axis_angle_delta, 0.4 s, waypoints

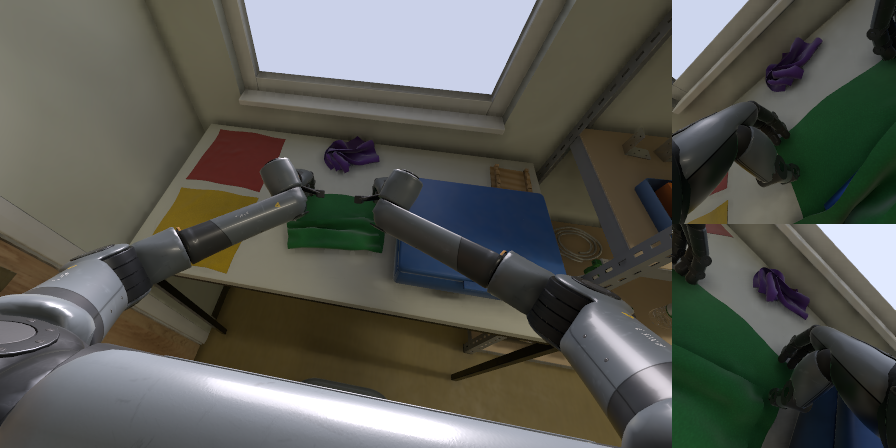R 636 -24 820, -1 0 -100, 99 15 -1, 42, tips 17 18 123, 26 76 124, 6 76 124, -15 76 121. L 629 191 818, -2 0 -100, -100 0 2, 42, tips 17 -18 124, 26 -76 125, 6 -76 124, -15 -77 121. Base. Head 10 56. Camera 120 12 1477, 55 10 -83, 17 -99 0

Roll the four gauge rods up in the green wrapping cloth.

right position: 0.0 0.1 -0.2; gripper: 4.2; thumb: 0.0 0.0 0.0; index: 0.0 0.0 0.0; middle: 0.0 0.1 0.0; ring: 0.0 0.0 0.0
left position: 0.0 0.0 -0.2; gripper: 4.2; thumb: 0.0 0.0 0.0; index: 0.0 0.0 0.0; ring: 0.0 0.0 0.0
base: 0.0 0.0 0.0
